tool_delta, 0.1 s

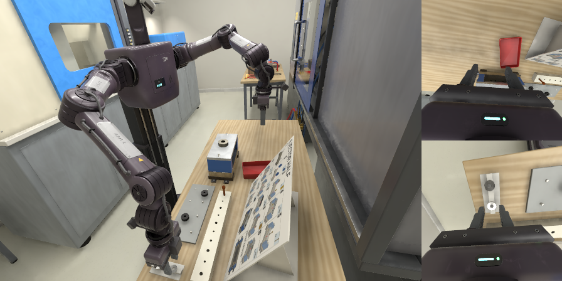R -177 577 327, 0 100 0, 28 0 96, 34. L 203 385 846, 0 100 0, -24 0 -97, 62. Base. Camera 624, -5 49 87, 99 10 0

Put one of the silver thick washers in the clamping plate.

R499501515500500500500 L500500500 B500500500
